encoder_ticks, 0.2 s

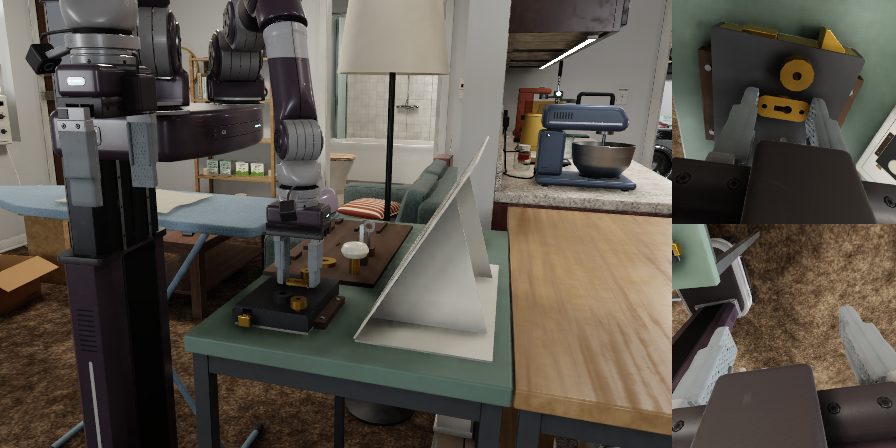R joints 66 12 21 117 1 31 -67, 189 -478 248, 1 1 -100, 0 -100 -1, 94. L joints -56 71 -7 94 1 22 140, 307 -180 48, 0 0 -100, 100 -9 0, 45. Torso joints 872. Base. Camera 532 -983 352, -19 95 -25, 98 20 1
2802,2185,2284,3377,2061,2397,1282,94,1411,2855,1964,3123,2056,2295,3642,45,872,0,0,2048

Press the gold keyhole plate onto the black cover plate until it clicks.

2802,2185,2284,3377,2061,2397,1282,94,1411,2861,1965,3118,2056,2293,3642,35,872,0,0,2048
